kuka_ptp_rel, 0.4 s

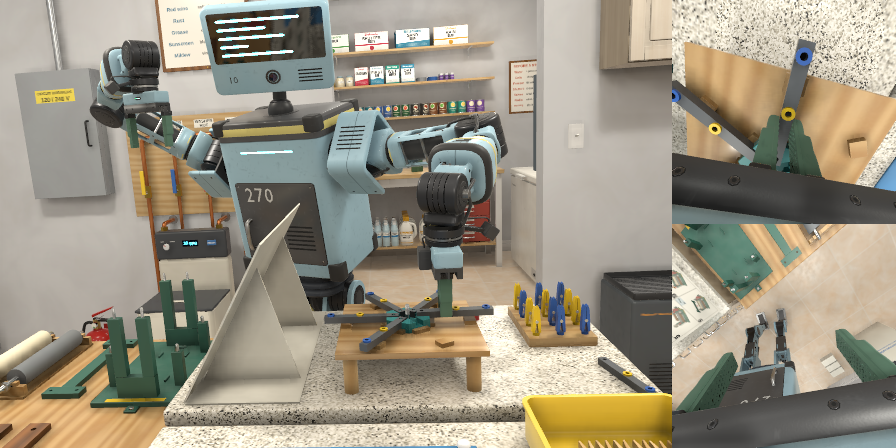R joints 143 43 -90 109 -51 106 -109, 326 -191 1317, 0 0 -100, 0 -100 0, 110. L joints -47 104 42 83 102 -79 119, 397 578 1001, -7 -3 -100, 89 44 -8, 13. Torso joints 504. Base. Camera 1289 886 1336, -85 -50 -18, -49 87 -6

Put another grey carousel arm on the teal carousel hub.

L: PTP_REL {A1 0.90, A2 -1.66, A3 -0.05, A4 2.30, A5 -2.32, A6 1.51, A7 1.09}
L: GRIP(0.0)
